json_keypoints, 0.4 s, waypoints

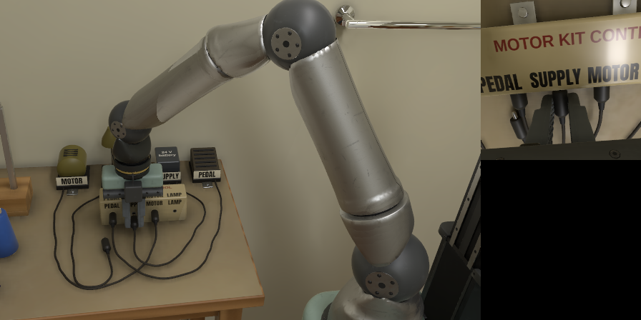R 430 -292 34, 0 0 -100, -100 -1 0, 14. Camera 425 537 701, -20 -82 -53, -98 19 8
{"arm": {"points": [430.1, -292.2, 154.4, 447.7, -292.1, 34.4, 413.3, -292.4, 34.3]}}

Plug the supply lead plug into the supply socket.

{"arm": {"points": [430.2, -307.6, 154.9, 440.8, -307.6, 34.9, 420.4, -307.7, 34.8]}}
